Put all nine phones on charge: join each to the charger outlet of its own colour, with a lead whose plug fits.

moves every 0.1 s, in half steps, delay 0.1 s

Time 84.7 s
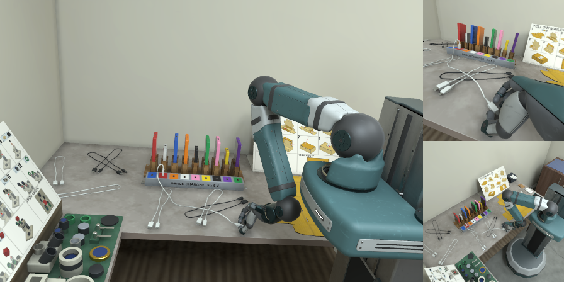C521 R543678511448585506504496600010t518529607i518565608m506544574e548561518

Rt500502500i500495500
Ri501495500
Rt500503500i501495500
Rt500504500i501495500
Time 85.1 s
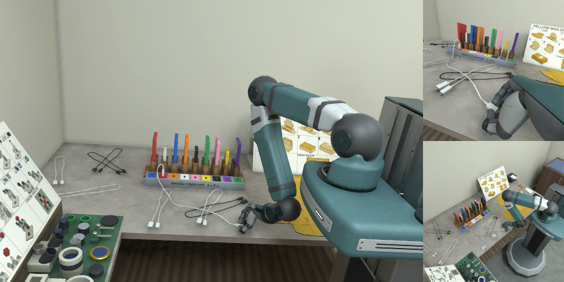C521 R543678511448585506504496600006t518531607i518560608m506544574e548561518

Rt500501499i500499499
Rt500501498i500498498
Rt500503497i500497497m500500497
Rt500502498
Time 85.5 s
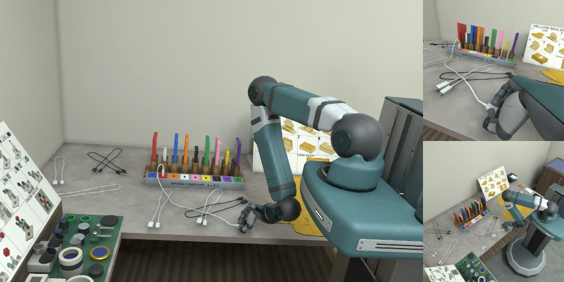C521 R543678511448585506504496600003t517532606i519557607m506544574e548561518

Rt501503499i501496499m500500497
R500502500m500500497
R500504500m500500497
Rt500503498m500500497
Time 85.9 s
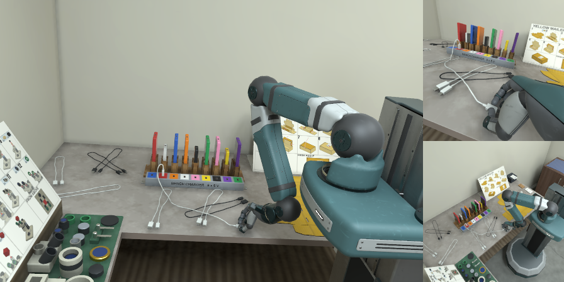C521 R543679511448585506504496600002t518533606i519557608m506544570e548561518

Ri500495498m500500497
Rt499504498m500500497
Rm500500497
R498502501499498498500t500506497i502493496m500500497
R497502503499492490500t500511494i502488493
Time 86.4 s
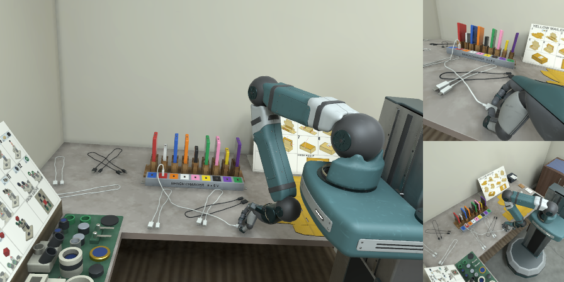C521 R543679511448585506504496600002t518533606i518557608m507544566e548561518

R496500507500482479500t501515491i503485490m500501499
R495500510503476474500m500501499
R495500510503474474500t501517490i503483490
R495500510503474474500
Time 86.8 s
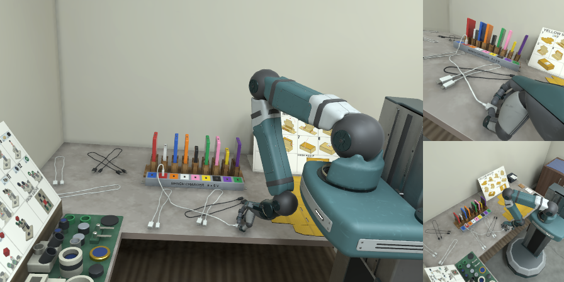C521 R542679512459591501492495600002t518534606i519557608m507545563e548555518

R495500510505474476500
R494500508508472477500
R494502508508472477500
R493502506508472477500
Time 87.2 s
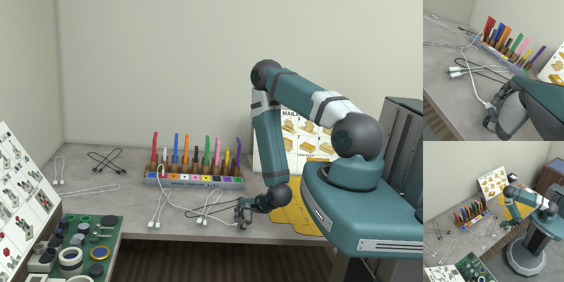C521 R542679513477597498471495596002t519533607i518557608m507545563e548548516

R495502506508472479500
R495502506511472480500
R495502506511470480500
R495502504513470481500
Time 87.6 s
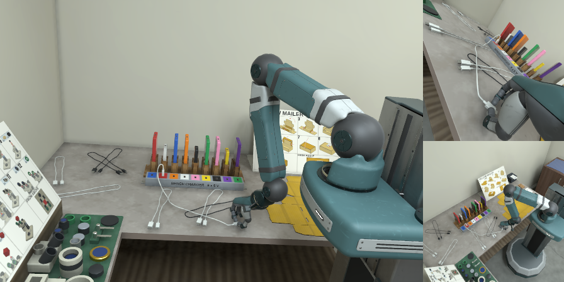C521 R542679515493600502450495587002t519533607i518557608m507545563e547544514

R497502503514470483500
R497502503514472483500
R497502503516472485500
R498502501516470485500
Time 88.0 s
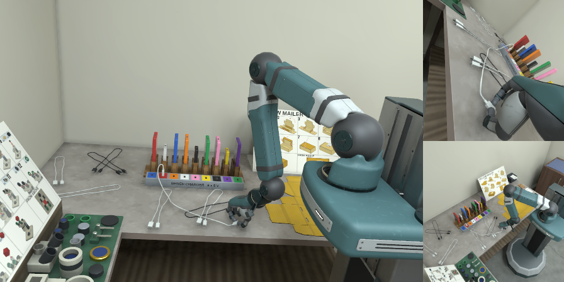C521 R541679516506599512432495573002t519533607i518557608m507545563e546543513

R498502501518472484500
R498502501519472486500
R499502498521472487500
R499502498521472487500
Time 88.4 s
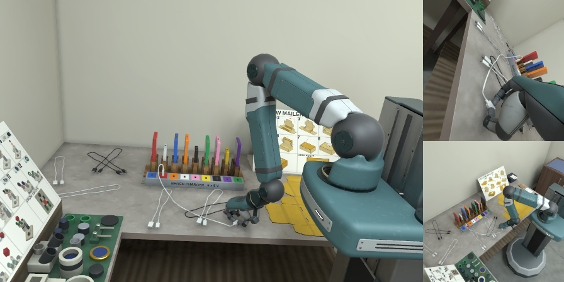C521 R541678517513596527417496556002t518534607i518557608m507545563e544544512

R499502498521474487500
R501502498524474489500
R501502496526476490500
R501502496527476492500
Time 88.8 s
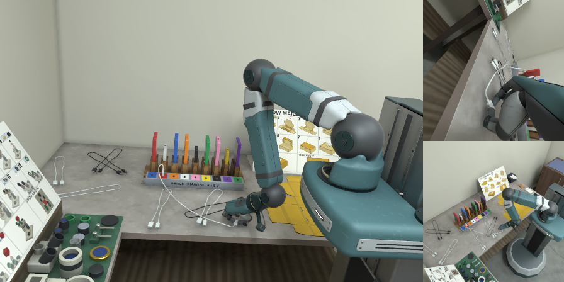C521 R541678517514588545407496537002t518534607i518557609m507545563e542549512

R501502498529478492500
R501502498529480493500
R501502498532480495500
R499502498532482495500
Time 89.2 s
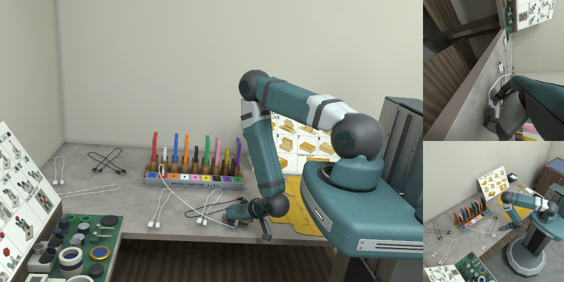C521 R541678517510576564402497520002t518534607i518557609m507545563e539557512

R499500498530484495500
R501500498520490498500
hold
Rt501516491i504483488
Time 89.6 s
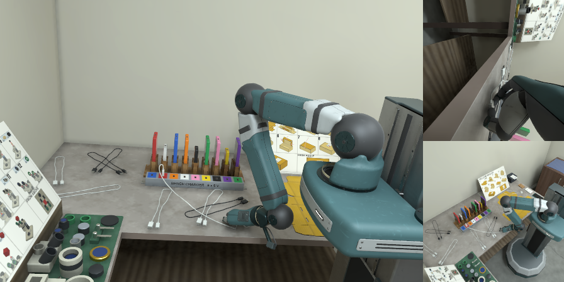C521 R541677517505561579400497508002t518534607i518557609m507545563e538567511

Rt500513493i503486490m500500499
Rt500508496i502489493
Rt500507497i502491494
R501502502
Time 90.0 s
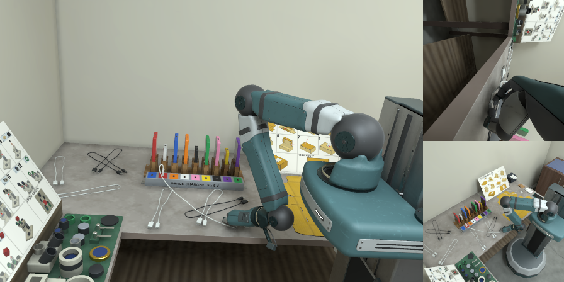C521 R541677517505561579400497508002t517534607i518557609m507545562e538567511

hold
hold
Rt501508496i502490494
Rt501510495i502489493
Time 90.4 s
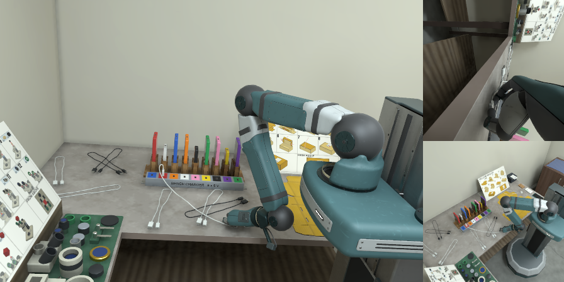C521 R541678518505561579400497508002t517533607i519557608m507545562e538567511

Rt502512494i502487492
Rt502518490i502482487m500500501
Rt504524484i504477481
R500498500500500500500t503522487i504479484
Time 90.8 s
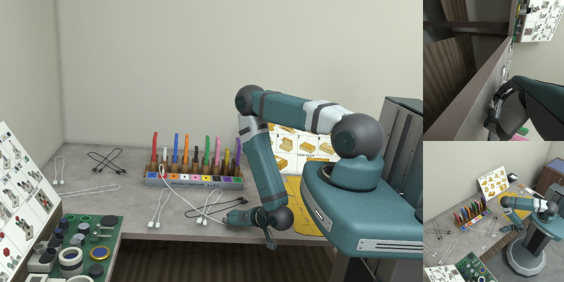C521 R541678518505561579400497508002t517534607i519557608m507545562e538567511

R501492502498500501500t503518490i504482487m500501498
R499474502492504500500t502514492i503485490
R499452502484508503500t502513493i502487491m500500499
R498436515479514506500
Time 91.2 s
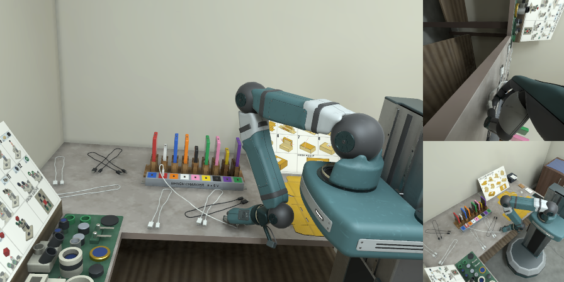C521 R541675518506563578400497510002t517533607i519555608m507546561e538563512

R495428541478522511500
R488426560479526513500
R479430569479526514500
R460442570477522515500t503514492i500489494m500500501
